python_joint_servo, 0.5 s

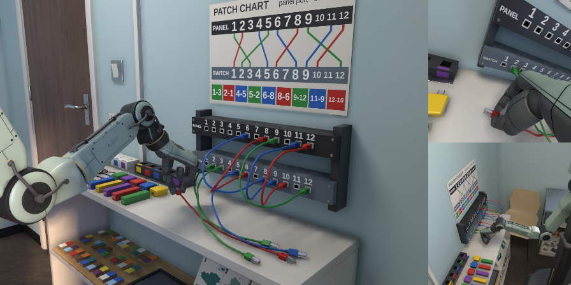R joints -87 17 97 -16 -80 40, 141 611 63, -14 10 -99, 67 74 -1, 2, tips 18 40 149, 21 69 151, 8 54 77, -14 51 68. Torso joints 644. Base. Camera 698 -254 411, -45 87 -20, 89 45 0
arm.servo_j([-1.522, 0.301, 1.697, -0.275, -1.404, 0.704])
arm.gripper.move(0.002)
arm.move_thumb(0.018, 0.040, 0.149)
arm.move_index(0.021, 0.069, 0.151)
arm.move_middle(0.008, 0.054, 0.077)
arm.move_ring(-0.014, 0.051, 0.068)
torso.move(0.644)
base.move(0.000, 0.000, 0.000)

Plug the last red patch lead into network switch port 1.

arm.servo_j([-1.606, 0.391, 1.668, -0.539, -1.668, 1.221])
arm.gripper.move(0.000)
arm.move_thumb(0.020, 0.057, 0.144)
arm.move_index(0.024, 0.053, 0.145)
arm.move_middle(0.008, 0.054, 0.076)
arm.move_ring(-0.014, 0.051, 0.067)
